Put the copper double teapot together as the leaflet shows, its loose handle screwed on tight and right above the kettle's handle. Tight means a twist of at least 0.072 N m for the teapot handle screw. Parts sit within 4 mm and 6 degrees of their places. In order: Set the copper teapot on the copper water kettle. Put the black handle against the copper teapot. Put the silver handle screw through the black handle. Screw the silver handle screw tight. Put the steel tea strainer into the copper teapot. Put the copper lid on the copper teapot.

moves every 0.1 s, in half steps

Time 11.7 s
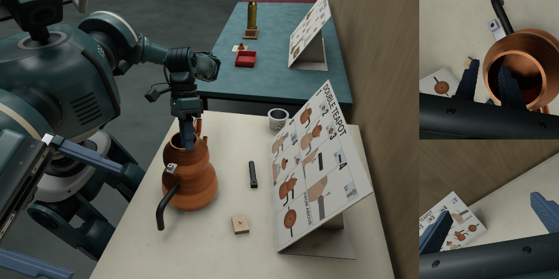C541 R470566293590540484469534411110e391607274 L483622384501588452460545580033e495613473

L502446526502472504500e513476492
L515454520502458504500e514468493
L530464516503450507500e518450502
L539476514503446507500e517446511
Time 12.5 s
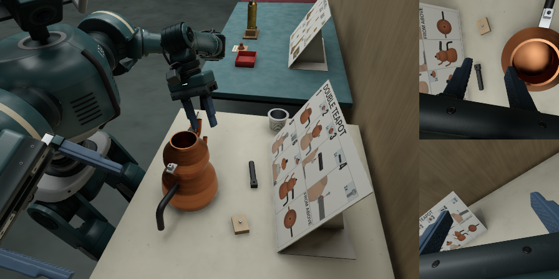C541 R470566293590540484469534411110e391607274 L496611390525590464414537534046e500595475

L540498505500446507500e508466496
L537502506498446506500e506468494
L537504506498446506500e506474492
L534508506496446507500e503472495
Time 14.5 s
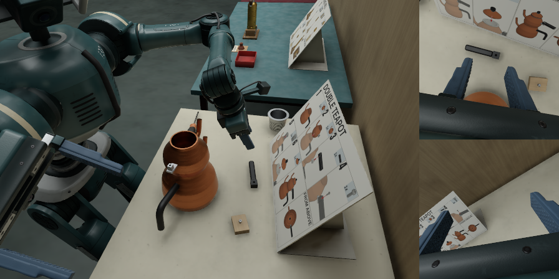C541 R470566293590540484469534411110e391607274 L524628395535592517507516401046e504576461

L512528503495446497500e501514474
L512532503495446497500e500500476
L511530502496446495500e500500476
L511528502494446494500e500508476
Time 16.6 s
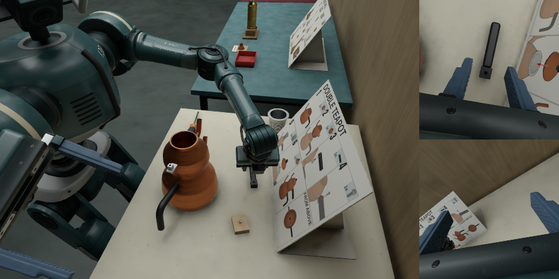C541 R470566293590540484469534411110e391607274 L528659397501590544600499499046e501592441

L502542526499502502500
L504544527
L501540520
L500536510
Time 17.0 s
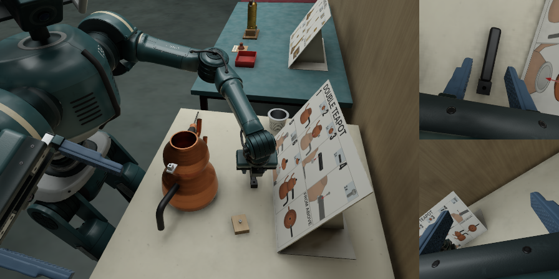C541 R470566293590540484469534411110e391607274 L529667402501590544600500498046e501597445

L501530503
L500528500
L500516500
hold
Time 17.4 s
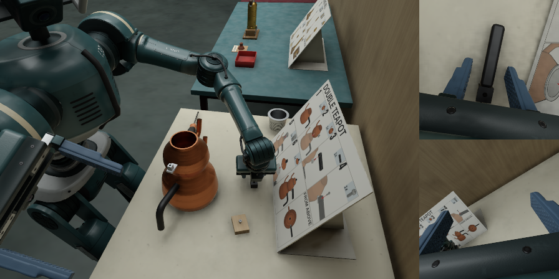C541 R470566293590540484469534411110e391607274 L529673403501590544600500498046e500599444

hold
L500500500498500499460
L500500500500500500460
L500500500500500500460
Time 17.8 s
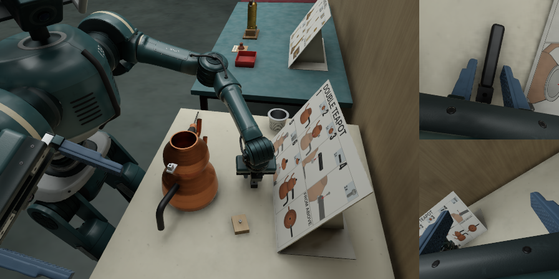C541 R470566293590540484469534411110e391607274 L529673403501590544600500498029e500599444

L500500500500502500466
hold
L500500500500500500500
hold
hold
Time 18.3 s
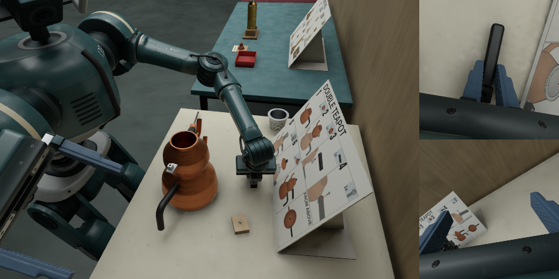C541 R470566293590540484469534411110e391607274 L529673403501590543600500498017e500599444

hold
hold
L500476500
L500456500500504500500
L503448499500520500500
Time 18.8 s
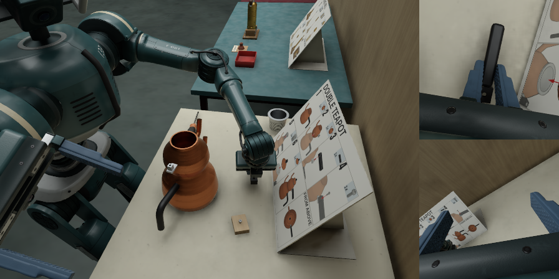C541 R470566293590540484469534411110e391607274 L529667403502590543600500495017e501597445

L501454498502536501500
L501458496500544500500
L500460493500546500500
L498462492500546500500
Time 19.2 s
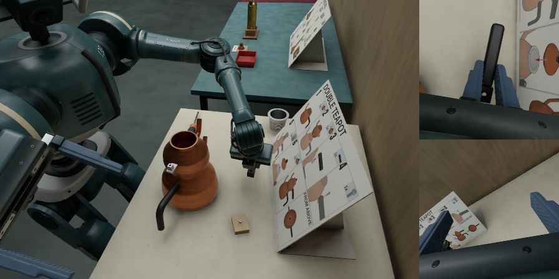C541 R470566293590540484469534411110e391607274 L529658401516590540593500464017e503590449

L497466491502546501500
L495468489500546500500
L493470488500546500500
L493472488500548500500
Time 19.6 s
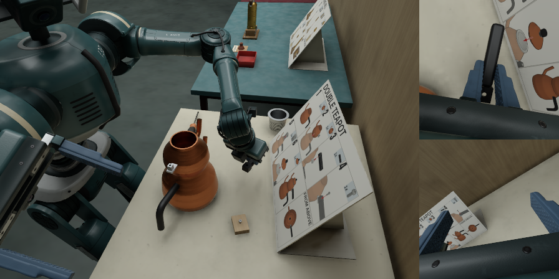C541 R470566293590540484469534411110e391607274 L528652399528590533576500435017e503585453

L492474487500548500500
L492474487500546500500
L490476486500546500500
L488476485500546500500
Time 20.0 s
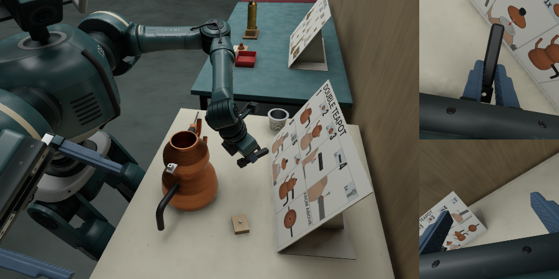C541 R470566293590540484469534411110e391607274 L526646396538590521549500413017e504580458

L490478483501546498500e499472519
L490478483501546498500
L487478484500546500500
L485478483499548502500
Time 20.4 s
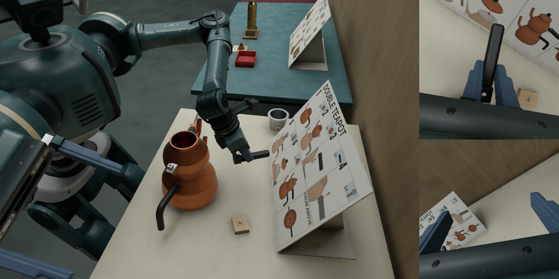C541 R470566293590540484469534411110e391607274 L523642393543590507517500401017e503576461

L485482483500548500500
L485480483500548500500
L485482483500546500500
L485482483500546500500
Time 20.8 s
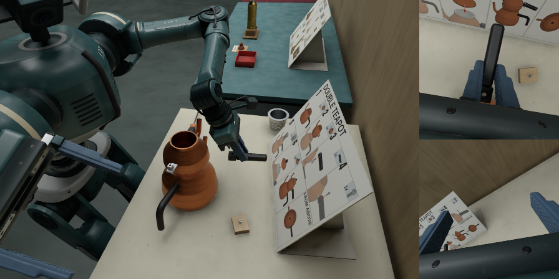C541 R470566293590540484469534411110e391607274 L520638389543590492482500402017e503573466

L483482482500546500500
L482482480500546500500
L481484482500546500500e497486519
L481484482500548500500
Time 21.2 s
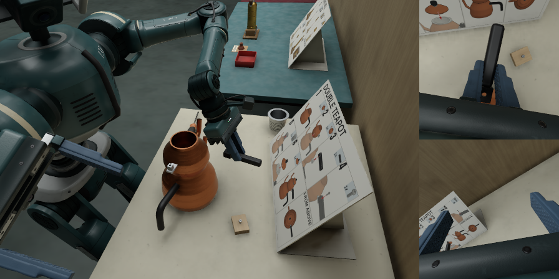C541 R470566293590540484469534411110e391607274 L516634385538590478450500413017e502571470

L481484482500548500500
L481484482500546500500
L479484481500546500500
L476484482500546500500
